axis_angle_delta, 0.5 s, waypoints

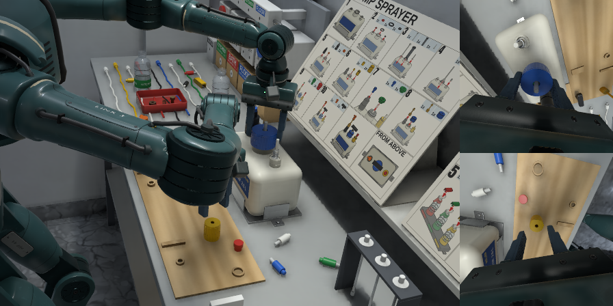R 417 -159 82, 0 0 -100, -93 -38 0, 44. L 577 -26 158, 0 1 -100, -81 59 1, 58. Base. Camera 119 -933 689, 33 80 -50, 94 -35 7

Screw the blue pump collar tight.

right position: 0.0 0.0 0.0; rotation: 0.33 -0.94 -0.05 0.1
left position: 0.0 -0.1 0.0; rotation: 0.00 0.00 -1.00 22.7; gripper: 4.9
base: 0.0 0.0 0.0
